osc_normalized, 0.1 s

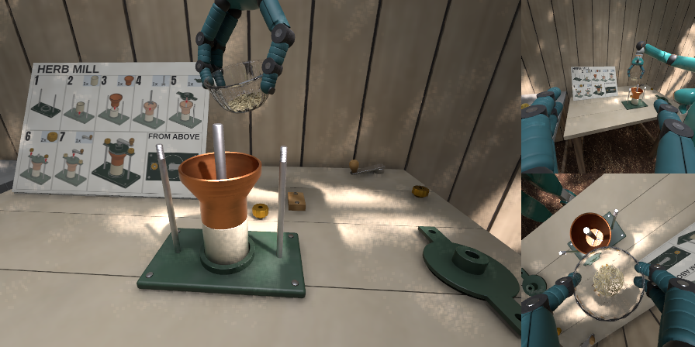R 498 -159 232, -7 18 -98, 89 45 2, 77, tips 0 -48 145, 12 46 147, -12 45 146. L 248 440 375, 68 -72 -11, -73 -69 0, 126, tips 0 75 145, 12 -74 147, -12 -74 147. Base. Head -26 23. Camera 191 -41 235, 83 -41 -39, -44 -90 0

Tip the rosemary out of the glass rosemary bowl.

[-0.049, -0.041, -0.003, -0.029, -0.008, 0.022, 0.02, 0.000, 0.000, 0.000, 0.000, 0.000, 0.000, 0.000, 0.000, 0.000, 0.000, 0.000, 0.000, 0.000, 0.000, 0.000, -1.00, 0.000, 0.000, 0.000, 0.000, 0.000, 0.000, 0.000, 0.000, 0.000, 0.000, 0.000, 0.000, 0.000, 0.000]
